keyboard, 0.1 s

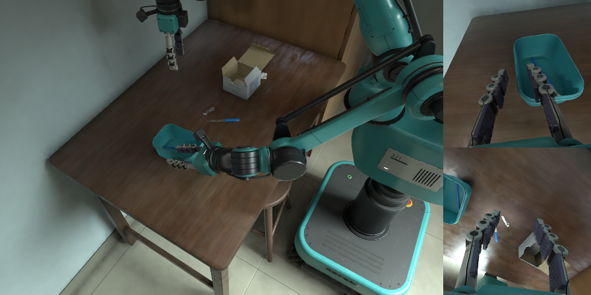R -157 632 837, -1 100 0, 19 0 98, 62. L -150 775 559, -74 50 44, 46 -9 88, 36. Camera 837, -2 80 60, 100 3 0

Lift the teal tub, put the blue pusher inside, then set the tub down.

L> d1 r13 s2
